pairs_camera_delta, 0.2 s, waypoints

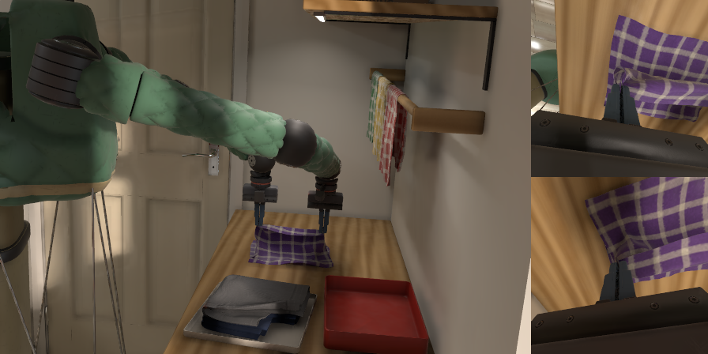R 187 169 2042, -5 97 23, -100 -6 7, 2. L -21 145 2052, -5 97 24, 100 6 -7, 2. Base. Camera 1529, 5 -97 -23

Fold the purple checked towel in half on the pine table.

R: position x=+0 y=-1 z=+0 rotation rx=-0.1 ry=+0.0 rz=-0.5 grip=-2 | L: position x=+0 y=-1 z=+0 rotation rx=-0.3 ry=+0.2 rz=-0.6 grip=-2 | base forward=+0 left=+0 turn_left=+0.0
